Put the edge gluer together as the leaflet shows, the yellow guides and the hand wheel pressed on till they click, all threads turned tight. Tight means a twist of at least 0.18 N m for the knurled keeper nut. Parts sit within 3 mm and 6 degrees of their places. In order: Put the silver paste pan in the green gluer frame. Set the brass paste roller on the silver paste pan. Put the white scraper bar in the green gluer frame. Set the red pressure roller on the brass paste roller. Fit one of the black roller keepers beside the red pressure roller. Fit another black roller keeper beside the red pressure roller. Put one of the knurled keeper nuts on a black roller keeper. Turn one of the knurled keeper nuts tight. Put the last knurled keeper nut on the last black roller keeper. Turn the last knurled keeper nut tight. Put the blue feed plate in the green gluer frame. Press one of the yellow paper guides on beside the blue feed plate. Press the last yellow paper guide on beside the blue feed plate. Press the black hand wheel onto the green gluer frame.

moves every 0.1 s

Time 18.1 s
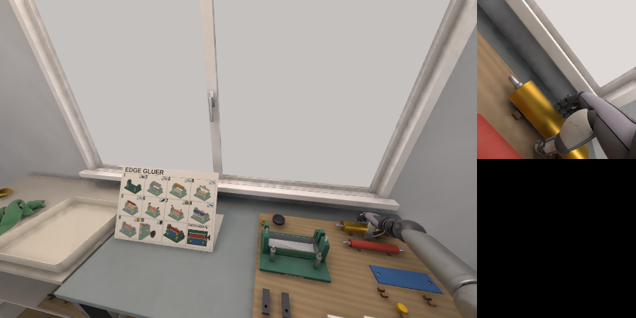C526 R629637367504597525517474595059t513503605i517575606m503575605r490576603e596585267 E509526

Rt500510500m500488500r500489500
Rt500510500i500489500m500488500r500489500
Rt500510500i500488500m500497500r500488500
Rt500504499i500497499r500495500
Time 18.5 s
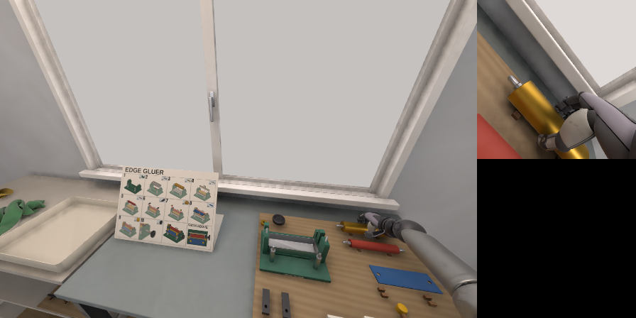C526 R629637368504597525517474595040t513511605i517563606m503564606r490563603e596585267 E509526

Rt501519496i500492498m500496498r500497499
Rt502533490i500485495m500492497r500494498
Rt503535489i500482495m500491497
Rt503536488i499479494m500488497r501494499
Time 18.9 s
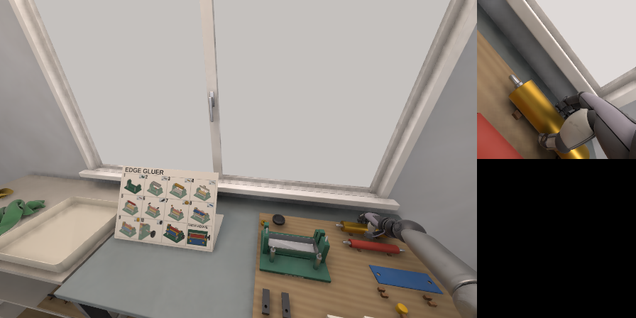C526 R629637367504597525516475595038t513513604i518563605m503564605r489563603e596585267 E509526

hold
hold
Rt502535488m501488497
hold
hold
hold
hold
R500498498
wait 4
R499485499
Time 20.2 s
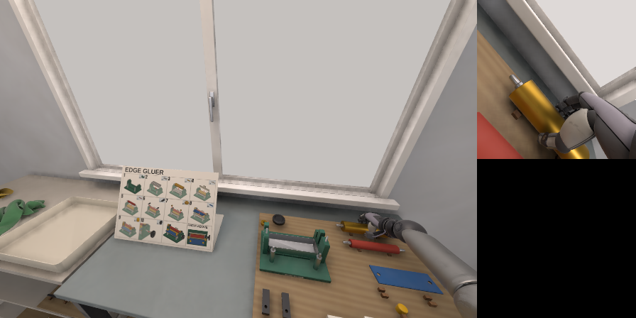C526 R630637367504597525516474595037t513513605i517563605m503564605r490564603e596585267 E509526

R496471498
R484455496499500500500e509472485
R467446493498500500500e511462478
R447445487496500500500e512458474
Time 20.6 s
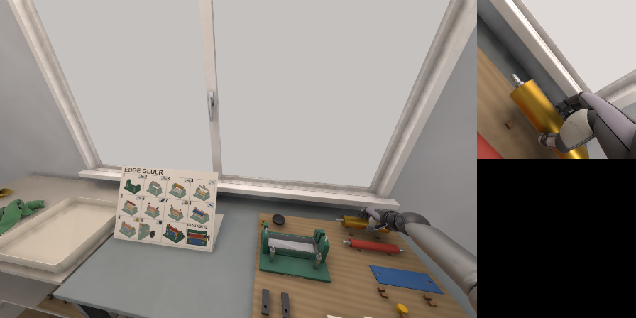C526 R626627366504597524516476596037t514513605i516563605m503563605r490563603e598578263 E509526

R432450483495500501500
R421457481493500501500t500535488i501479495
R417463480493500502500
R414469480492499502500e495471492
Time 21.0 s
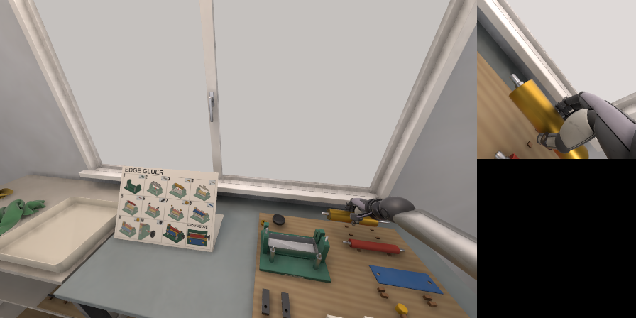C526 R603614361503598517516482597037t514513605i518563606m503563605r490563603e600565256 E509526

R413472479492499502500e492475498
R411476479492499501500e488476505
R410480479492500501500
R410487479492500501500
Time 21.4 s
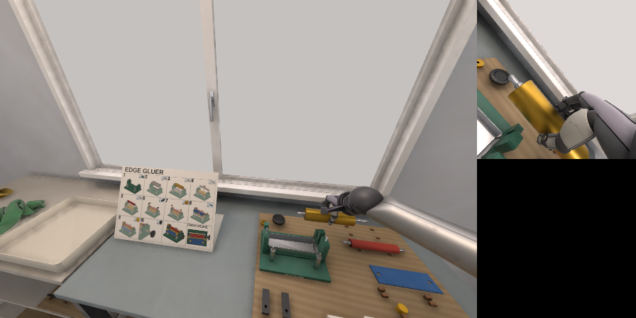C526 R576607355501600509516491598037t513513605i518563606m503563605r490563603e597557257 E509526

R413494480492500502500
R429505483493499501500e479486520
R448514487495499501500e484494517
R470514492
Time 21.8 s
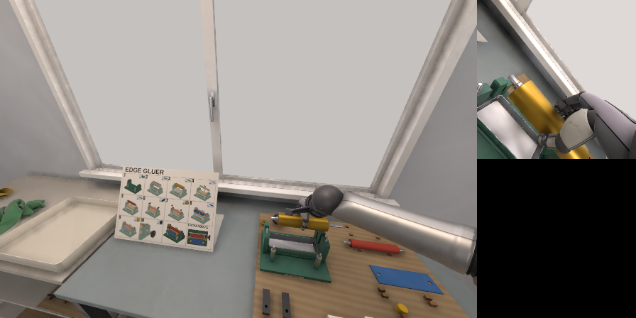C526 R552607349500600501515499599037t513513605i518563606m503563605r490563603e590551263 E509526

hold
hold
hold
hold
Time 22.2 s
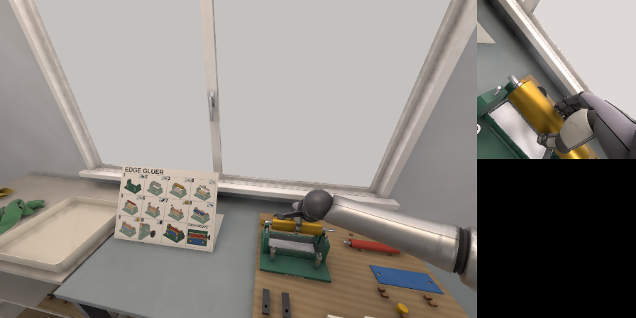C526 R549610348500600500515500599037t513513605i518563606m503563605r490563603e589551264 E509526

R499505499500500501500
R499514499
R499522499
R499525499
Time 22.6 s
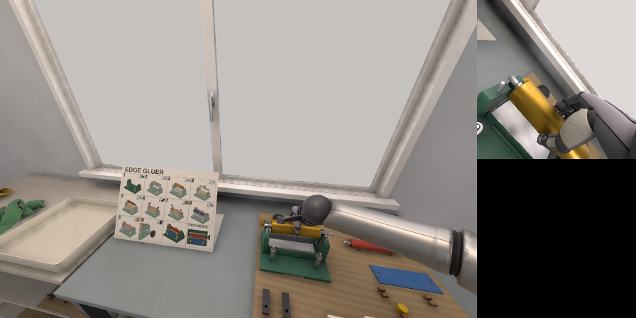C526 R549615348499600500515500599037t513513605i518563606m503563605r490563603e589553265 E509526

R499529499
R498530498
R498529498
R498524498
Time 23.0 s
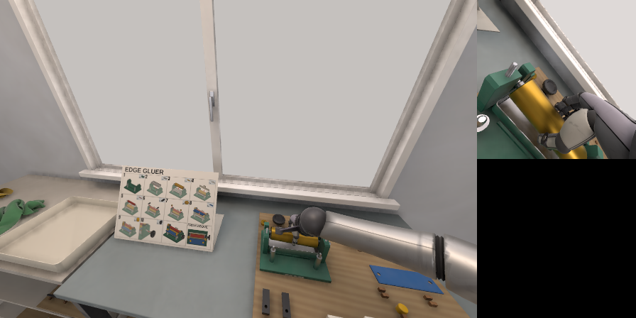C526 R549625348499600500515500599037t513513605i518563606m503563605r490563603e589555267 E509526

R498515498e501509505
hold
hold
R499499499
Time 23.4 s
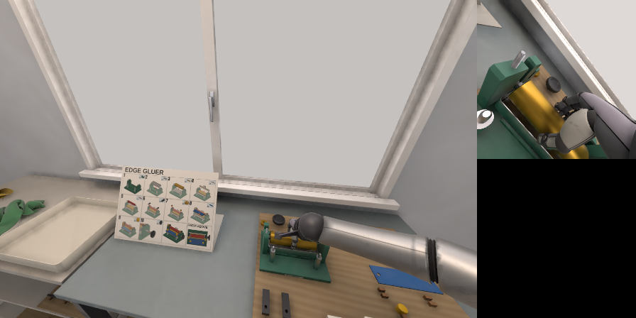C526 R549629348499600500515500599037t513513605i518563606m503563605r490563603e589558268 E509526

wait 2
R499498499t500519496i499490498m500494498r500497499
Rt499500500i500500501m500499500r500500501
R499497499t500499500i500501500m500502500r500502500
Rt500498500i501503500m500503500r500503500
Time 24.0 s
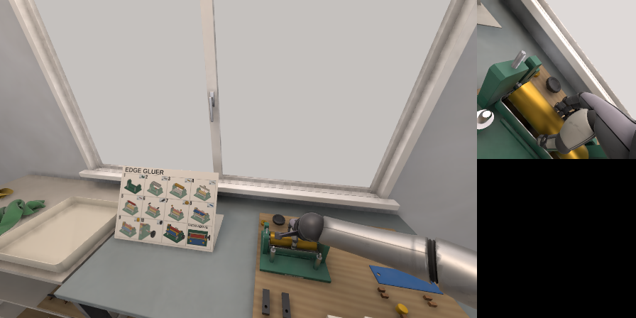C526 R549629348499600500515500599042t513510605i518565606m503565606r490565603e589558269 E509526

Rt500497500i500503500m500504500r500504499
Rt500493499i500507499m500507499r500507500
Ri500507499r500507500
Rt500497500i500505499m500504500
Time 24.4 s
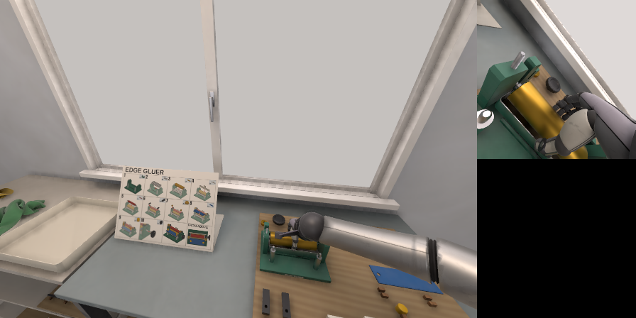C526 R549628348499600500515500599055t513504604i518572605m503572605r490572603e589558269 E509526

hold
Rt500501500i499500500
R499494499
R499485499t500501500
R499476499
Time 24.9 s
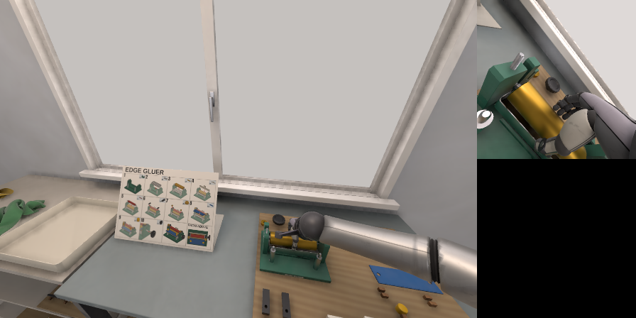C526 R549627348499600500515500599055t513505604i517573605m503573605r490573603e589557268 E509526

R498471500
R498474500
hold
R499492499
